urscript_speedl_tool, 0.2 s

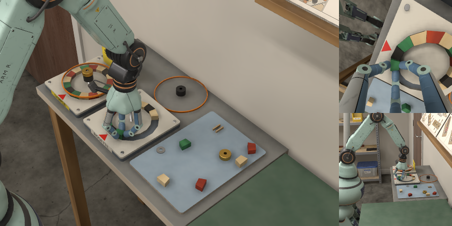R -131 968 934, -10 99 -10, 79 14 60, 16, tips 0 -20 146, 15 8 146, -9 6 144. Base. Camera 1002, 0 69 72, 100 1 0

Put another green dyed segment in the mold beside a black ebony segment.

speedl(in_tool([-0.002, -0.004, 0.007, -0.30, 0.14, -0.01]), a=5)
rq_move(252)
set_thumb([0.000, -0.007, 0.007])
set_index([0.003, 0.014, 0.006])
set_middle([0.000, 0.000, 0.000])
set_base([0.000, 0.000, 0.00])
